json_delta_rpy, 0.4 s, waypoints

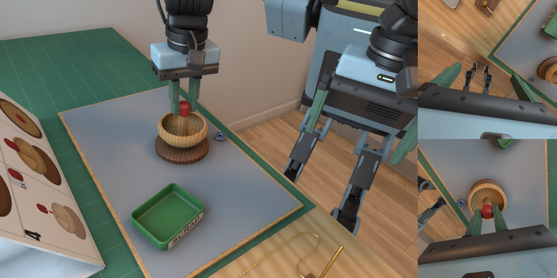R 500 -307 111, 0 0 -100, 83 -56 0, 25. L 502 -10 176, 0 0 -100, 0 -100 0, 110. Base. Camera 908 -41 426, -70 -35 -63, -51 86 9

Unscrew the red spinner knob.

{"right": {"position": {"x": -0.1, "y": 0.1, "z": -5.0}, "rotation": {"roll": -0.1, "pitch": -0.1, "yaw": 23.4}, "grip": 0.00}, "left": {"position": {"x": 0.1, "y": 0.0, "z": 0.0}}}
